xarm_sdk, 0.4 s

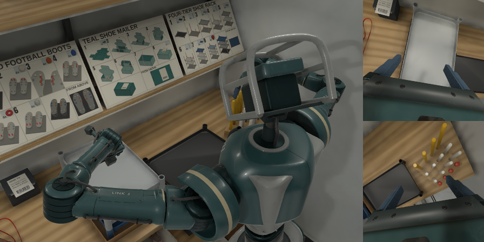R 476 -509 292, 31 -8 -95, -31 -95 -2, 110. L 537 226 292, 55 -7 -83, -7 -100 4, 110. Base. Camera -310 601 1127, 60 -53 -60, -67 -74 -1
right.set_servo_cartesian([476.5, -509.3, 291.8, -178.9, -18.7, -18.5])
right.set_gripper_position(850)
left.set_servo_cartesian([537.4, 226.5, 292.3, 177.0, -33.4, -2.4])
left.set_gripper_position(850)
base.move(0.0, 0.0, 0.0)

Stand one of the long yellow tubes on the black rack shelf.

right.set_servo_cartesian([519.6, -495.6, 279.6, -184.1, -23.1, -14.6])
left.set_servo_cartesian([537.4, 226.3, 292.5, 177.0, -33.4, -2.4])
base.move(-0.1, 0.0, 0.0)
